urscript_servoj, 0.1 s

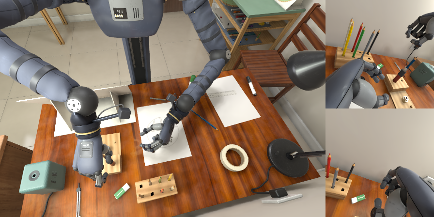R joints 101 23 -117 87 56 -54 92, 667 -74 203, 11 10 -99, 99 -12 10, 12, tips 18 27 106, 17 67 108, 7 43 74, -9 40 65, -22 39 59. L joints 26 36 -50 97 55 -18 61, 549 29 103, 5 -90 -43, -100 -5 0, 33, tips 15 -23 124, 24 -71 125, 6 -71 125, -10 -40 66, -21 -39 60. Torso joints 690. Base. Camera 764 70 708, -50 7 -86, 9 100 3
servoj([1.7679, 0.3994, -2.0335, 1.5208, 0.9744, -0.9360, 1.6059]) # right
rq_move(222) # right
set_thumb([0.018, 0.027, 0.106]) # right
set_index([0.017, 0.067, 0.108]) # right
set_middle([0.007, 0.043, 0.074]) # right
set_ring([-0.009, 0.040, 0.065]) # right
set_little([-0.022, 0.039, 0.059]) # right
servoj([0.4480, 0.6345, -0.8685, 1.6991, 0.9522, -0.3205, 1.0667]) # left
rq_move(167) # left
set_thumb([0.015, -0.023, 0.124]) # left
set_index([0.024, -0.071, 0.125]) # left
set_middle([0.006, -0.071, 0.125]) # left
set_ring([-0.010, -0.040, 0.066]) # left
set_little([-0.021, -0.039, 0.060]) # left
set_torso([0.690])
set_base([0.000, 0.000, 0.0000])

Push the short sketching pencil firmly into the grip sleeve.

servoj([1.8008, 0.3604, -2.0517, 1.5404, 1.0705, -1.1134, 1.7384]) # right
rq_move(221) # right
set_index([0.018, 0.067, 0.107]) # right
set_ring([-0.009, 0.040, 0.066]) # right
set_little([-0.021, 0.038, 0.059]) # right
servoj([0.4476, 0.6340, -0.8663, 1.7010, 0.9497, -0.3235, 1.0689]) # left
set_middle([0.006, -0.070, 0.125]) # left
set_ring([-0.010, -0.041, 0.066]) # left
set_torso([0.689])
set_base([0.000, 0.000, -0.0001])
